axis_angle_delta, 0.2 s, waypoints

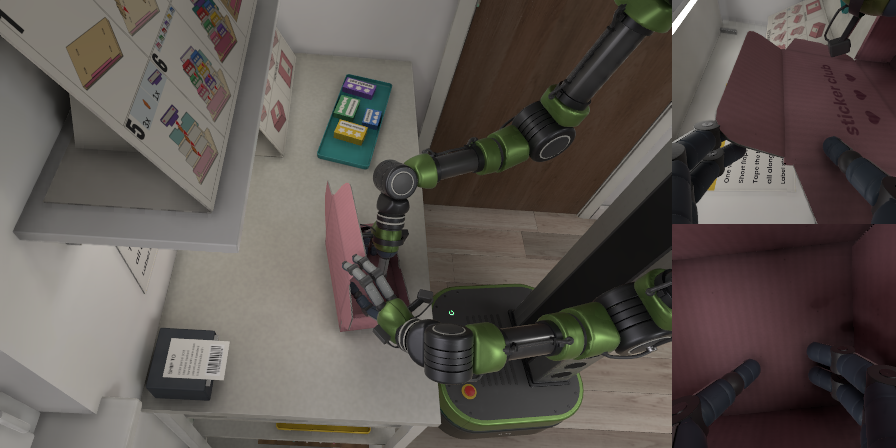R 516 -41 821, 14 -1 -99, 6 -100 2, 40, tips 0 -29 146, 12 28 146, -12 28 146. L 591 97 1016, 55 -83 -9, -7 6 -100, 66, tips 0 42 145, 12 -42 146, -12 -40 147. Base. Camera 711 508 1823, -10 -55 -83, -99 8 7

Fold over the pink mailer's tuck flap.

right position: -0.2 -0.1 -1.5; rotation: -0.08 0.14 0.99 0.2; gripper: 5.2; thumb: 0.0 -0.8 0.2; index: 0.0 0.0 0.0; middle: 0.0 1.1 0.3
left position: -0.3 0.3 -0.6; rotation: 0.53 -0.85 -0.05 10.9; gripper: 6.4; thumb: 0.0 -0.1 0.0; index: 0.0 0.2 0.0; middle: 0.0 0.0 0.0
base: 0.0 0.0 0.0
